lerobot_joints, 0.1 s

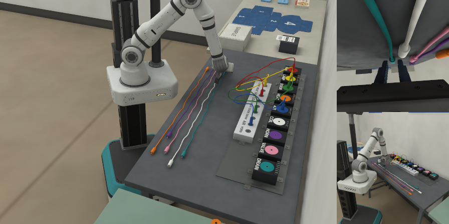R joints -71 39 122 93 51 24, 51 521 22, -66 48 -58, -59 -81 0, 21. Torso joints 479. Base. Camera 1651 -252 994, -78 21 -59, 26 96 0
{"j1.pos": -71.4, "j2.pos": 38.6, "j3.pos": 122.2, "j4.pos": 92.9, "j5.pos": 51.3, "j6.pos": 24.0, "grip.pos": 20, "t1.pos": 478.8, "forward.pos": 0.0, "left.pos": 0.0, "turn_left.pos": 0.0}

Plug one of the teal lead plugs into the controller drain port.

{"j1.pos": -71.7, "j2.pos": 39.4, "j3.pos": 121.9, "j4.pos": 93.7, "j5.pos": 51.3, "j6.pos": 23.3, "grip.pos": 20, "t1.pos": 478.9, "forward.pos": -0.1, "left.pos": 0.0, "turn_left.pos": 0.0}
